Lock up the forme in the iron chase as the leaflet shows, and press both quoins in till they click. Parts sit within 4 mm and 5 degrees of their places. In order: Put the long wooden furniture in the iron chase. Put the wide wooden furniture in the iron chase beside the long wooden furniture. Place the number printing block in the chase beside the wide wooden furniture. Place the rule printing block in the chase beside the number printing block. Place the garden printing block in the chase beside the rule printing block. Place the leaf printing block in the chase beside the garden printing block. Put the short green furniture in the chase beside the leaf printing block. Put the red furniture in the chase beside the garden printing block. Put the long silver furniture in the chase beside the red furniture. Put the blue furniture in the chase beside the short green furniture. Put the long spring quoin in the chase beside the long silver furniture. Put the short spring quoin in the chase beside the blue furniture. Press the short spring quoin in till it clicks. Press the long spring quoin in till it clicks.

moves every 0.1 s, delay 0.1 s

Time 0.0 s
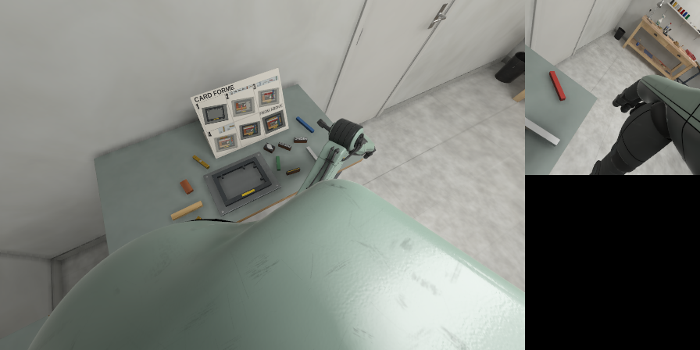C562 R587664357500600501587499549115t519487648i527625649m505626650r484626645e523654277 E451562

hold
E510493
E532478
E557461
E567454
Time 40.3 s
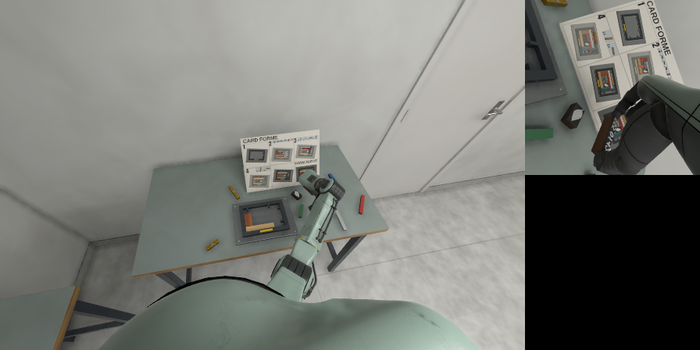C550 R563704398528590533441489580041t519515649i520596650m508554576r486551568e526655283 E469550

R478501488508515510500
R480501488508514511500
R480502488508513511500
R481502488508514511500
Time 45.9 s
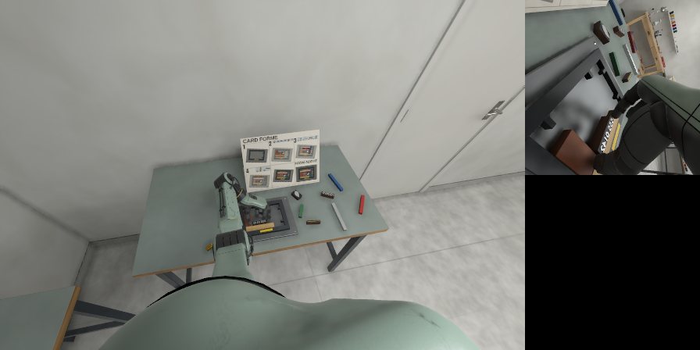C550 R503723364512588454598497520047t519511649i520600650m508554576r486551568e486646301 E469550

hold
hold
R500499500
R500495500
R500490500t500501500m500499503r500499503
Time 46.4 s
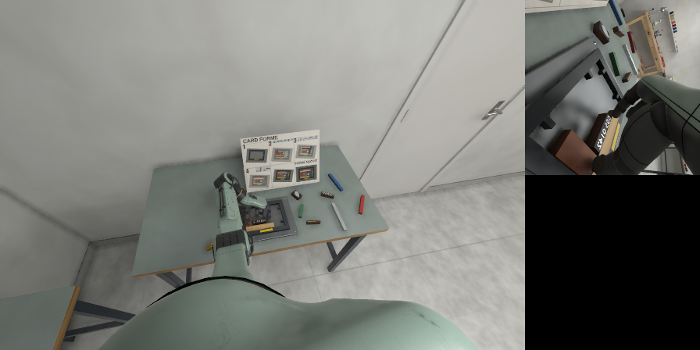C550 R503723364512588454598497520049t519509649i520601650m508554576r486551568e486646301 E469550

R500486500m500499508r500499506
R500483500t500502500m500498509r500499506
R500482500m500499509r500499507
R500484500m500500506r500499506
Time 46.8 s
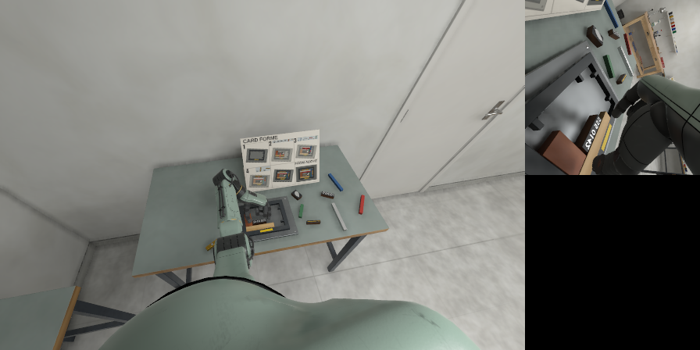C550 R503716365512588454598497520047t519511649i520601650m508552584r486550574e487647299 E469550

R500491500m500501504r500498505
R500497500r500499503
hold
Rm500500501
hold
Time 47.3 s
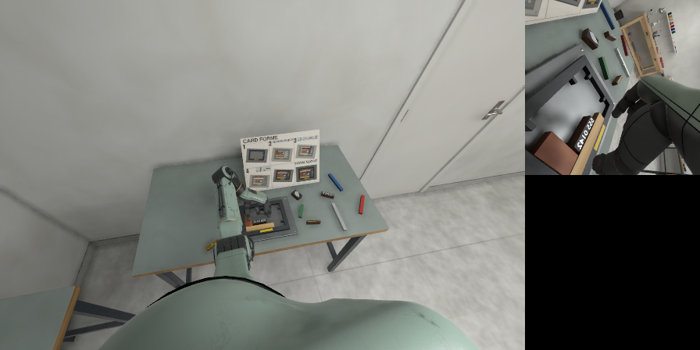C550 R503713364512588454598497520047t519511649i520601650m508553590r486548580e487648298 E469550

Rt500498500i499504500
Rt500490501i499511501
Rt500482500i500519499
Rt500479499i500519498
Rt500485498i501513498
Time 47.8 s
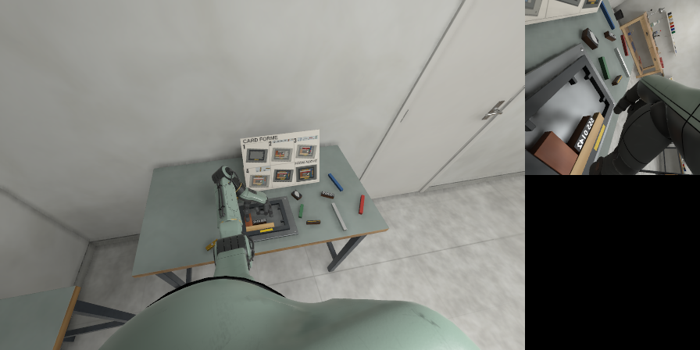C550 R503713364512588454598497520067t519498649i519616650m508553590r486548580e487648298 E469550

hold
hold
hold
R504496502503498501500t500501501i499498501
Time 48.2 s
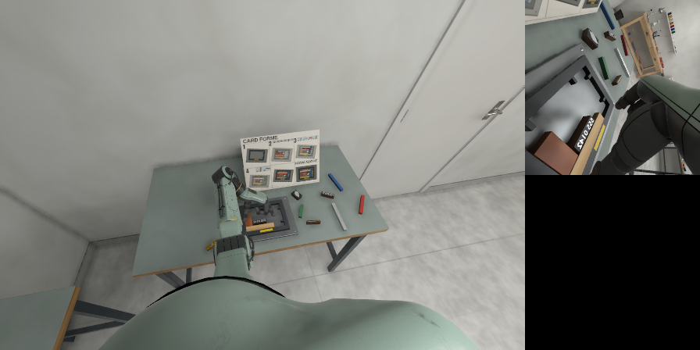C550 R503713364512588454598497520082t519487647i520623649m508553590r486548580e487648298 E469550

R508492504507496501500t500505501i499495501
R512493505512493502500t500508501i499491501
R514495505515492502500t500511501i500490500
R514497504516491502500t500510501i500490500
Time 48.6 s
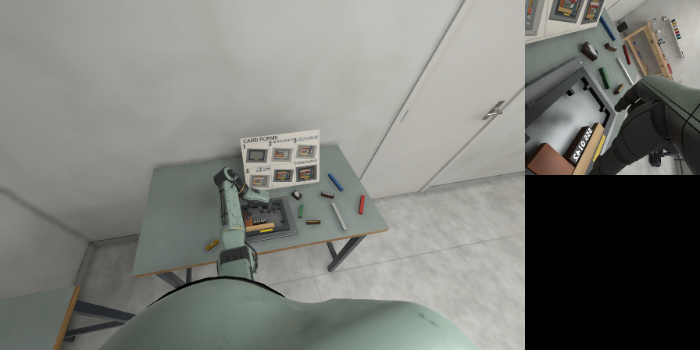C550 R507710367513594467596496527073t519492648i519616650m508553590r486548580e490653292 E469550

R513498504516490501500i500490500
R513499504515490501500t500505499i500490498
R513499504515490501500t500503498i500489492
R514500504515489500500t500506499i501490487
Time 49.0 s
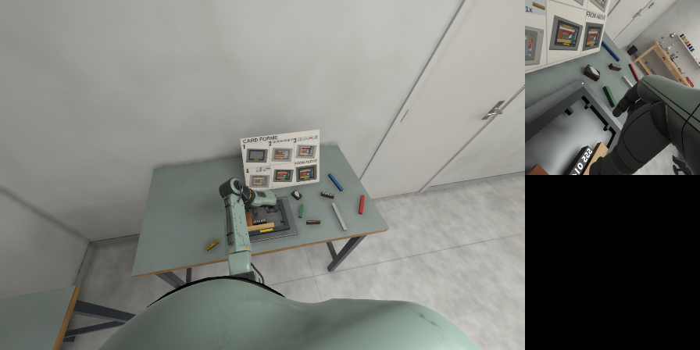C550 R513709370513599491592491539056t519502649i519602649m508553590r486548580e495661277 E469550

R515500504515488500500t500508500i502491484
R515501503515488500500t500508496i502491488
R515501503514487499500t501510489i502491493
R516501503513486498500t502511483i502490498
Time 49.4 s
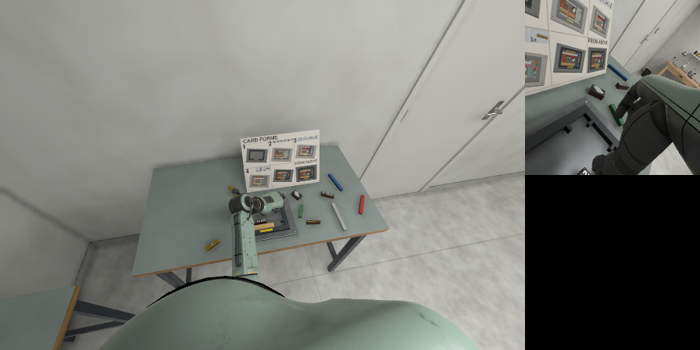C550 R519709373512598515583482553040t520512647i522589632m508553590r486548580e499665261 E469550

R517502503512486497500t502511483i501490499
R519503502511486496500t502510490i501495500
R520503502510485496500t501510496i501495500
R521503502507484494500t500509499i500497500
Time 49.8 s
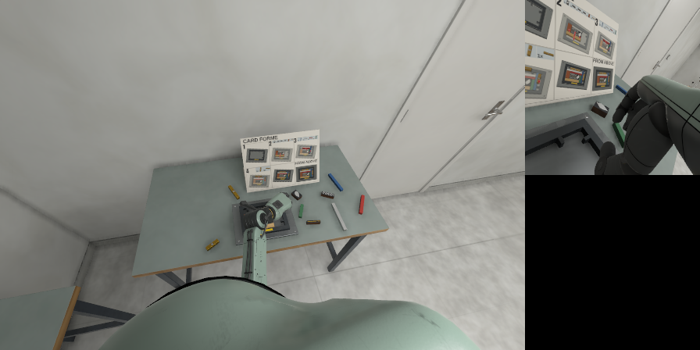C550 R527710375511594533569469565022t522525629i523579630m508553590r486548580e502667248 E469550

R522503502505484493500
R521503502502485493500t500502500
R521504501499487492500t500502500
R520503501497488491500t500502500
